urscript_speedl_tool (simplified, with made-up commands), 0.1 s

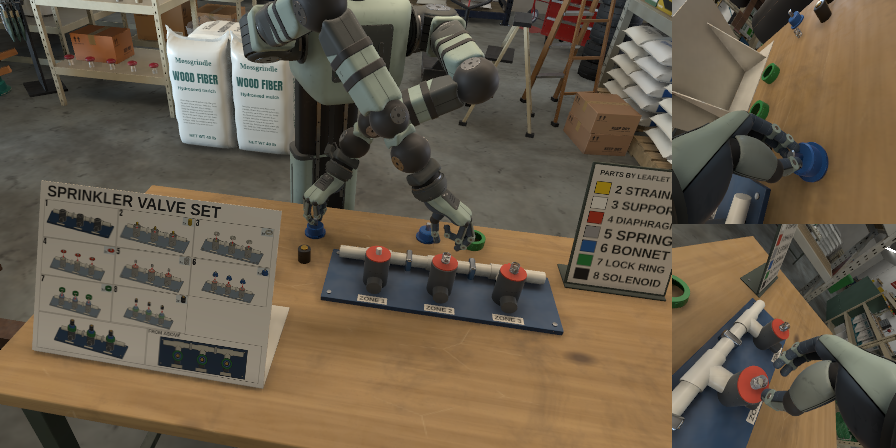R 243 567 746, -1 100 0, 94 1 -33, 27, tips 12 20 104, 20 59 105, 5 60 105, -8 33 55. L -19 663 943, -1 100 0, 76 1 65, 4, tips 12 -30 104, 20 -46 106, 5 -47 105, -8 -34 50. Base. Camera 707, 3 58 81, 100 -4 0

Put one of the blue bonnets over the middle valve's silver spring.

right: speedl(in_tool([-0.013, -0.146, -0.064, 0.00, 0.00, 0.00]), a=5)
right: rq_move(165)
right: set_thumb([0.000, 0.000, 0.000])
right: set_index([0.000, 0.000, 0.000])
right: set_middle([0.000, 0.000, 0.000])
right: set_ring([0.000, 0.000, 0.000])
left: speedl(in_tool([0.000, 0.000, 0.000, 0.00, 0.00, 0.00]), a=5)
left: rq_move(255)
left: set_thumb([0.000, 0.000, 0.000])
left: set_index([0.000, 0.000, 0.000])
left: set_middle([0.000, 0.000, 0.000])
left: set_ring([0.000, -0.005, -0.011])
set_base([0.000, 0.000, 0.00])
